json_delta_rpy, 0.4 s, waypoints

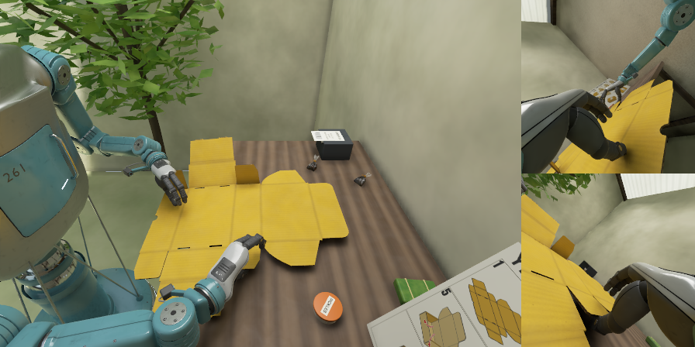R 640 -101 39, 42 57 -71, 42 57 71, 53, tips 15 13 125, 21 81 126, 4 81 126. L 414 94 31, 43 -47 -77, -52 57 -64, 52, tips 15 -13 125, 21 -80 125, 4 -80 125. Base. Camera 662 -465 562, 0 80 -60, 100 1 1

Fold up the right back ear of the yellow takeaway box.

{"right": {"position": {"x": -0.1, "y": 0.0, "z": 0.0}, "grip": 0.54, "thumb": {"thumb_x": 0.2, "thumb_y": 0.2, "thumb_z": 0.0}, "index": {"index_x": 0.0, "index_y": 0.6, "index_z": 0.0}, "middle": {"middle_x": 0.0, "middle_y": -0.1, "middle_z": 0.0}}, "left": {"position": {"x": 44.4, "y": -1.6, "z": 9.3}, "rotation": {"roll": 12.9, "pitch": 9.2, "yaw": -7.7}, "grip": 0.94, "thumb": {"thumb_x": 0.0, "thumb_y": 20.6, "thumb_z": -0.9}, "index": {"index_x": 0.0, "index_y": -17.6, "index_z": 0.6}, "middle": {"middle_x": 0.0, "middle_y": -20.1, "middle_z": 0.1}}, "base": {"forward": 0.1, "left": 0.1, "turn_left": 0.0}}
